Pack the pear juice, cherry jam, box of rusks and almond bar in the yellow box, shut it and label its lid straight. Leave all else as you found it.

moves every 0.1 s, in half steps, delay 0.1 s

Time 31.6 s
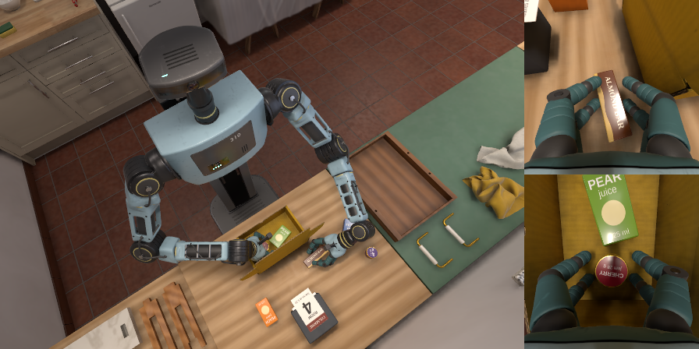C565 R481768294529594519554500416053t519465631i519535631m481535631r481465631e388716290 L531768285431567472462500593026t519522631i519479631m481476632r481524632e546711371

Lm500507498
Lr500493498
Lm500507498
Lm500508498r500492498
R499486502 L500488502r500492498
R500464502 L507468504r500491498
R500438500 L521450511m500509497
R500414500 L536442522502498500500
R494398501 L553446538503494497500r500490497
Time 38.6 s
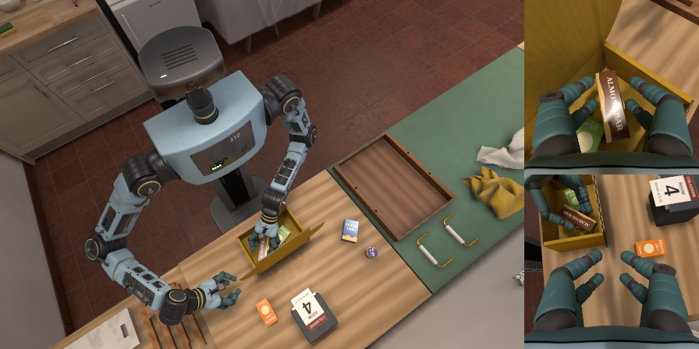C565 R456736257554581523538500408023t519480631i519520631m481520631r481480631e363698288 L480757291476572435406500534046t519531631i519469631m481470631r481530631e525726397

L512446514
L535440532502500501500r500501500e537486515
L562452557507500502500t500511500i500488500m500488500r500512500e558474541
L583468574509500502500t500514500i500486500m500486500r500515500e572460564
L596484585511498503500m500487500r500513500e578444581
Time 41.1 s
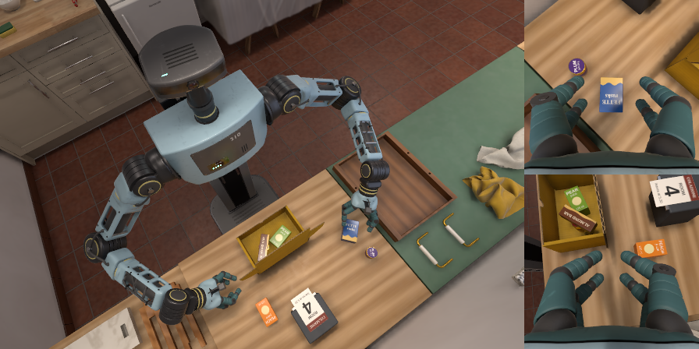C565 R456736257554581523538500408023t519480631i519520631m481520631r481480631e363697288 L568745311484580442403499525073t519545631i519455631m481455631r481545631e560692417

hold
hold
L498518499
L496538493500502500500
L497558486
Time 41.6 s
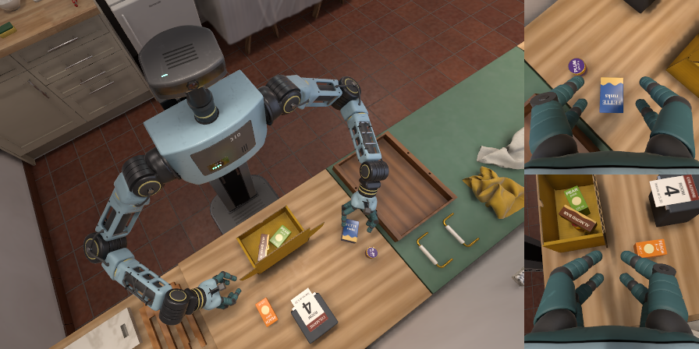C565 R456736257554581523538500408023t519480631i519520631m481520631r481480631e363697288 L568747310485580442403500526073t519545631i519455631m481455631r481545631e560694416

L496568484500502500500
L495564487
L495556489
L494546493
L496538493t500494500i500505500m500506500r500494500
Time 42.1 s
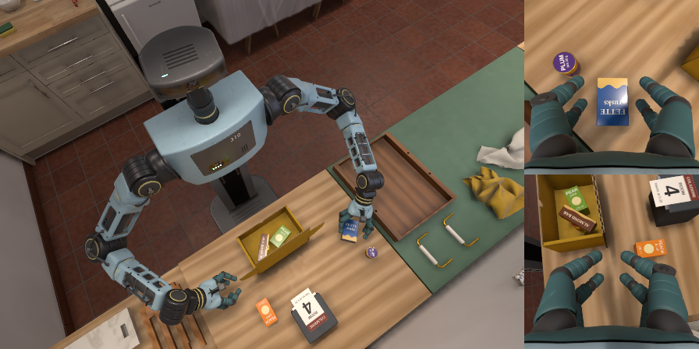C565 R456736257554581523538500408023t519480631i519520631m481520631r481480631e363697288 L567760307484580442404500527073t519545631i519455631m481455631r481545631e556701411

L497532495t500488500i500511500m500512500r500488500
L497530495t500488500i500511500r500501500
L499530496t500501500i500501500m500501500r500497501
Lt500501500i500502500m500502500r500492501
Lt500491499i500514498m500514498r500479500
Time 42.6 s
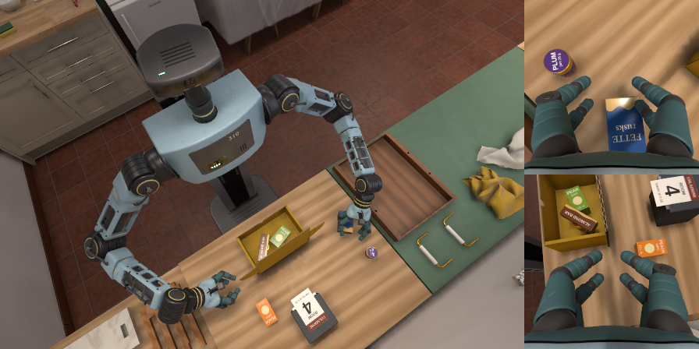C565 R456736257554581523538500408023t519480631i519520631m481520631r481480631e364697288 L567763306482580443404498527058t519537631i519463631m481463631r481543630e555703409

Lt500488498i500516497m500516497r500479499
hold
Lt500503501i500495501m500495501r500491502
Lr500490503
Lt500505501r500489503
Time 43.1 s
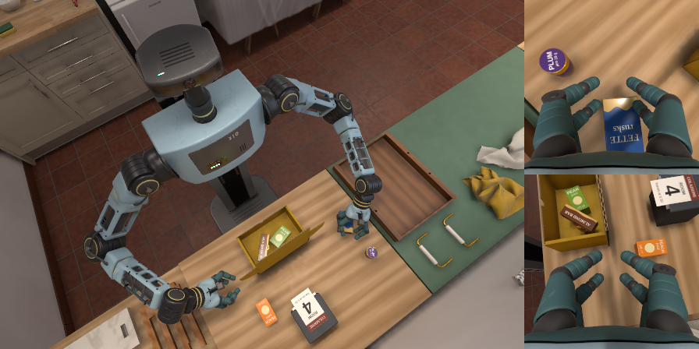C565 R455736257555581522538500408023t519480631i519520631m481520631r481480631e363698288 L566763306481580443404497527042t519530631i519472631m481472630r481540629e555704409

Lr500486503
Lr500484503
L511516493t500512500i500487500m500487500r500496504
L525500485496498493500t500513500i500487500m500486500r500498504
L542478471492494494500r500499503
L559450454488486495500t500505500r500496502
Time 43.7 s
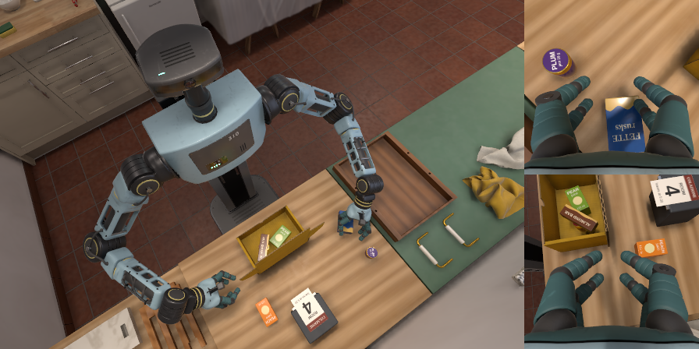C565 R456736257554581523538500408023t519480631i519520631m481520631r481480631e363698288 L568762306482580443404497527067t519542631i519459632m481459631r481545632e556704407

L565428448486482495500
L568416450487484497500r500501499
L557422457491488498500r500504498
L547440465494492500500
L533462477i500499500r500503498
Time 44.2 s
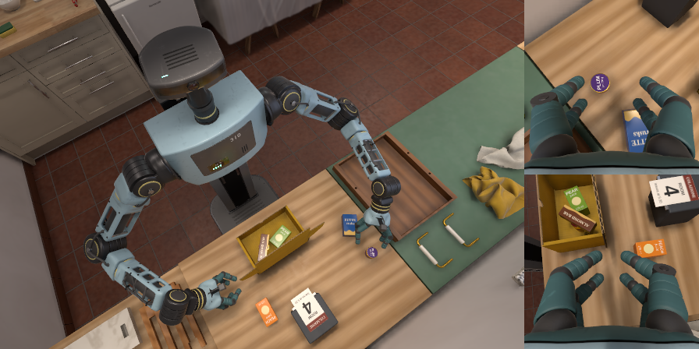C565 R456736257554581523538500408023t519480631i519520631m481520631r481480631e363697288 L582748295489576436401500517073t519545631i519456631m481455631r481543633e559702400

L518480489
hold
hold
L499498502
hold
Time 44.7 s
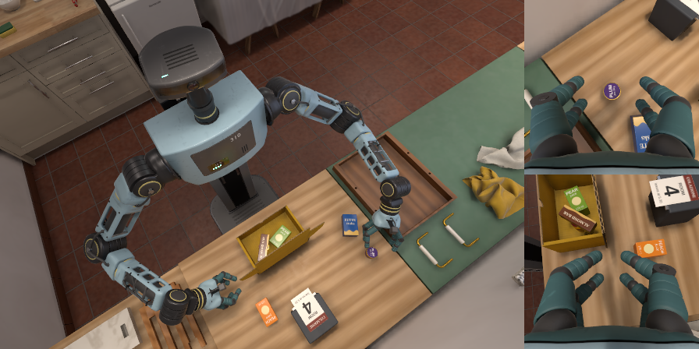C565 R456736257554581523538500408023t519480631i519520631m481520631r481480631e363697288 L585744292490576435401500516074t519545631i519455631m481455631r481545631e559701398

B499500500
B491500500
B477500499
B461500498
B450500498
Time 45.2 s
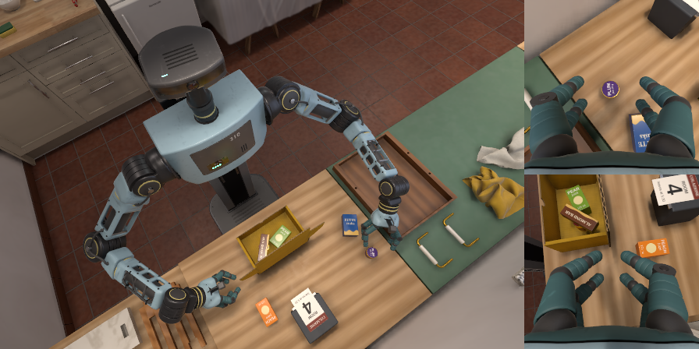C565 R454736261554581523538501408023t519480631i519520631m481520631r481480631e358697296 L582745296489576436401500516074t519545631i519455631m481455631r481545631e555701406

B445499498
B448499498
B456500498
B470500498
B487500499
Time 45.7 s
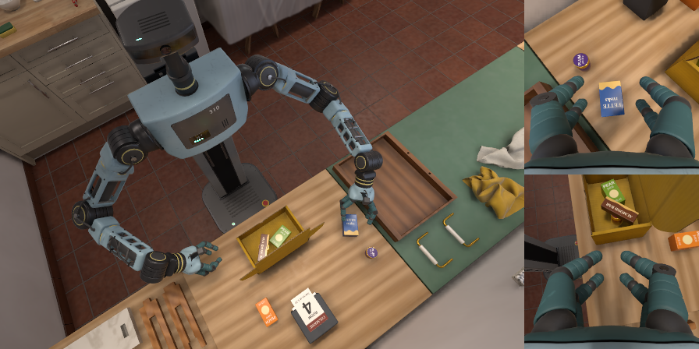C565 R437736285555581522538500407023t519480631i519520631m481520631r481480631e344698317 L566744319489575435401501517074t519545631i519455631m481455631r481545631e541702425

hold
hold
hold
hold
hold
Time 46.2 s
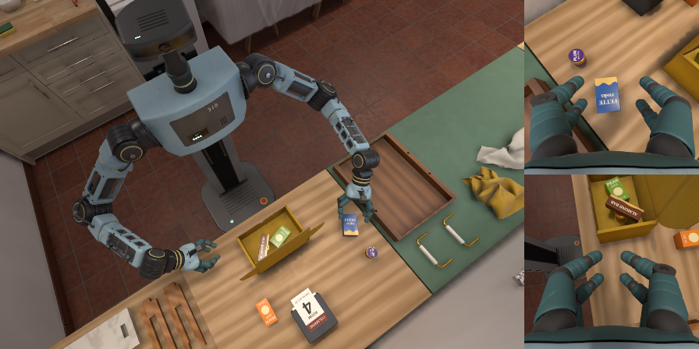C565 R437736285554581522537501407023t519480631i519520631m481520631r481480631e344697317 L566745319489576436401500517074t519545631i519455631m481455631r481545631e541702425

hold
hold
hold
hold
R499498502
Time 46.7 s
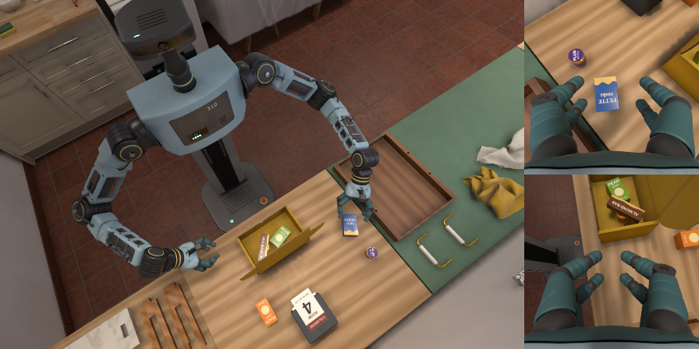C565 R437736285554581522537500407023t519480631i519520631m481520631r481480631e344697317 L566745319489576435401500517074t519545631i519455631m481455631r481545631e541702425

hold
hold
L502518493500494500500
L508536483500486500500
L511556477500482500500
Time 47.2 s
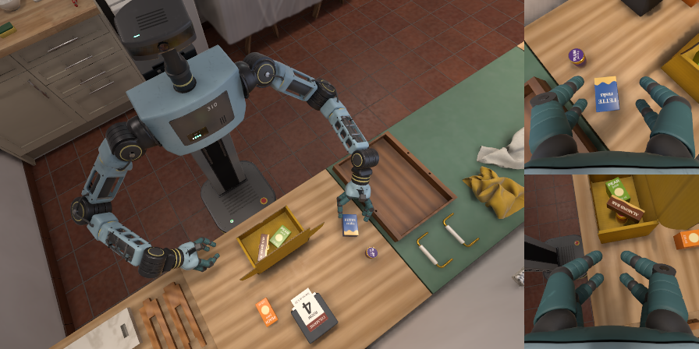C565 R437736285554581522537500407023t519480631i519520631m481520631r481480631e344697317 L566746319490576435401500515074t519545631i519455631m481455631r481545631e540703424

L510564475500482500500
L505566480500486500500
L502560485
L499550490
L498540492t500494500i500505500m500506500r500494500
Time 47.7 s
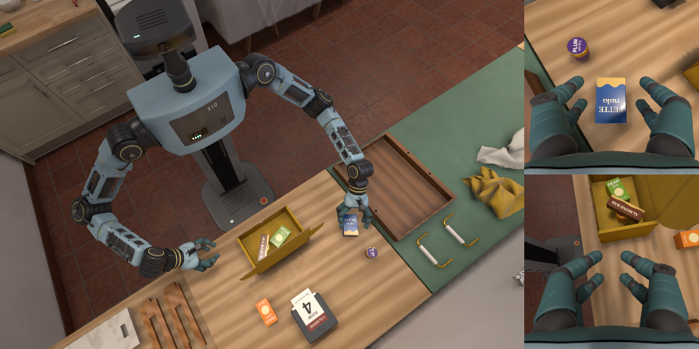C565 R437736285554581522537500407023t519480631i519520631m481520631r481480631e344697317 L568759314496576435400499505074t519545631i519455631m481455631r481545631e537707418

L499534494t500488500i500511500m500512500r500488500
L499530494t500488500i500511500r500488500
L499520496t500499500i500502500m500502500r500497500
Lt500495499i500508499m500508499r500492499
Lt500492499i500512498m500513498r500487498
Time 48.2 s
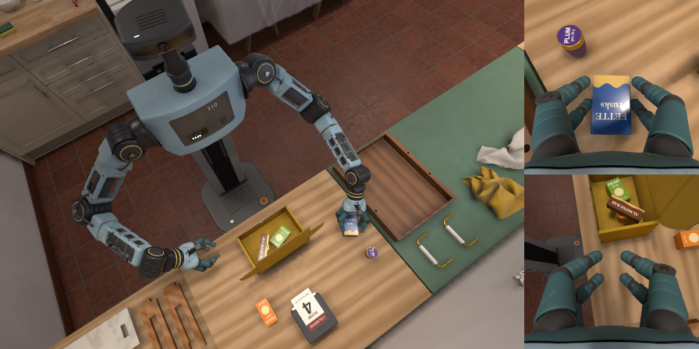C565 R437736285554581522537500407023t519480631i519520631m481520631r481480631e344697317 L568766312496576435400500505055t519535631i519464631m481464631r481535631e535709415

Lt500490499i500515498m500515498r500485498
Lt500494499i500510498
Lt500504501i500495501m500502500r500499500
Lm500503500r500499500
Lt500505501r500498500
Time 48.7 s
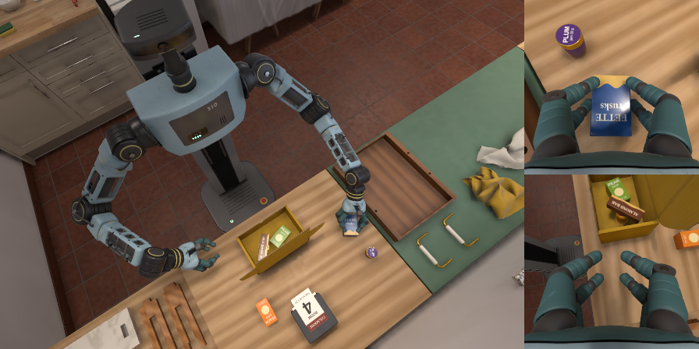C565 R437736285554581522537500407023t519480631i519520631m481520631r481480631e344697317 L568766312497576435400500505038t519529631i519474630m481466631r481534631e535709415

Lm500504500
Lr500496500
R507494494498500499500 L499488502m500505500
R518486483494498500500 L499466502r500495500
R537472466489496497500 L497442503500502498500m500506499
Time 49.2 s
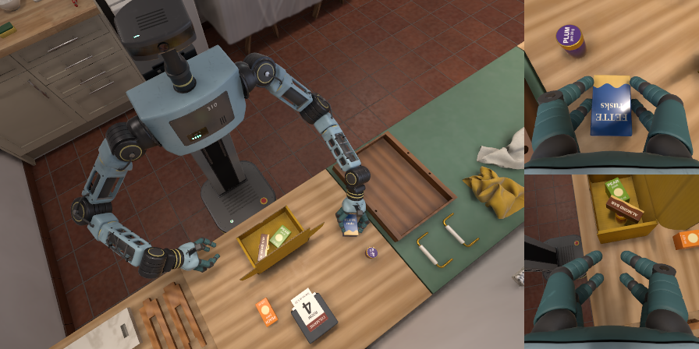C565 R438735284555581521538499407023t519480631i519520631m481520631r481480631e345698316 L568764312497576435400500505047t519532631i519469631m481466632r481535631e535708415

R554460451486496495500 L489426505502504500500r500494500
R567450438484496494500 L471420516504510499500m500506499
R574444432482498492500 L441420529504514499500m500506499r500493500
R576444431482498492500 L415426540504518499500m500507499r500493499
R573444436482500492500 L398430544504518499500r500492499
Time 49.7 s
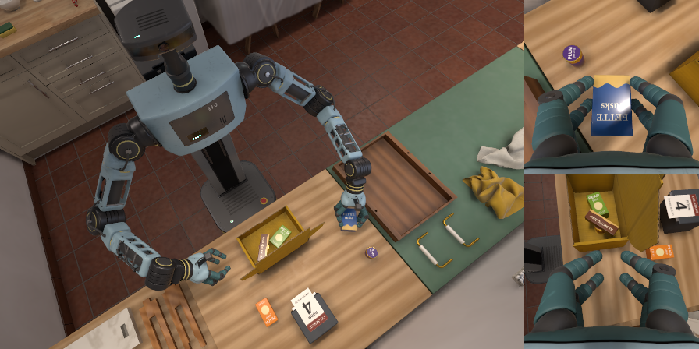C565 R452725271557581514540487409023t519480631i519520631m481520631r481480631e360700307 L560749316494577437401501511047t519532631i519468631m481466631r481534632e539704424

R564452445486500493500 L389438540504520501500e513476550
R549462457488502495500 L385446533502520501500r500491499
R532476471493502496500 L378454524502522501500m500508499
L373462513502522501500r500491498
R505494497 L372470499502522501500r500490498
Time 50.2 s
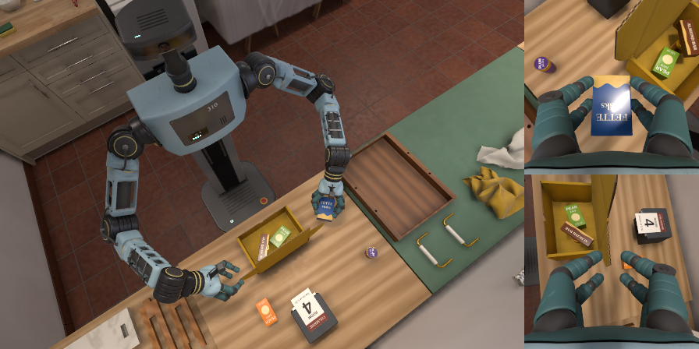C565 R462718262560580508539480410023t519480631i519520631m481520631r481480631e371699302 L536737322486578440403502525047t519532631i519468631m481466631r481534632e541701432

L370482483504522501500m500509499
L376492465502522501500
L383504451502522501500r500490498
L394516438502520501500m500510498
L404524431500516502500
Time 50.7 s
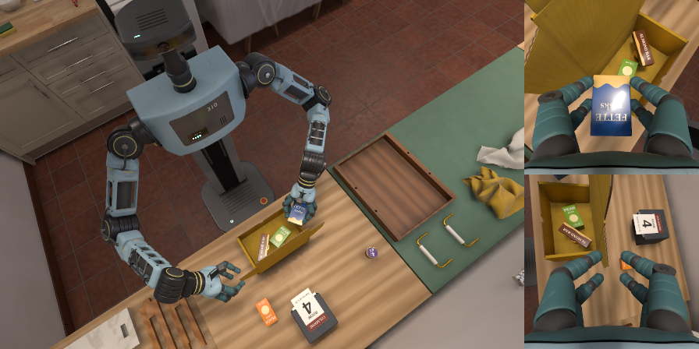C565 R462718262560579508539479410023t519480631i519520631m481520631r481480631e371699301 L510737315476580445408500540047t519532631i519468631m481466631r481533631e536708419

L424526435500514500500m500511498r500489498
L443524446500510500500
L466516463m500511498
L483508482m500512498
Lr500488498
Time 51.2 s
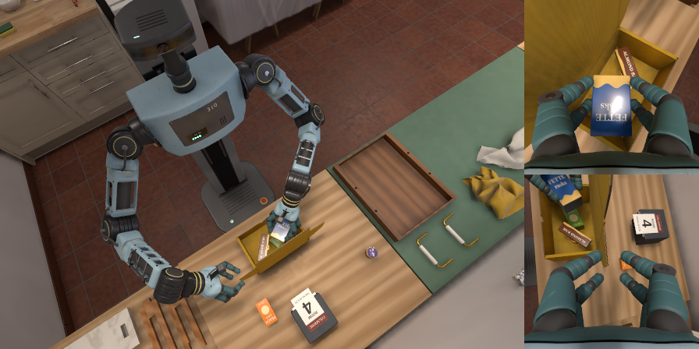C565 R462718261560579508539479410023t519480631i519520631m481520631r481480631e371699302 L498741304472580447411500546047t519532631i519468631m481466631r481533631e530712406

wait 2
Lm500513498
L500502502r500487498
L500520502
L500540502m500514498
L499558504
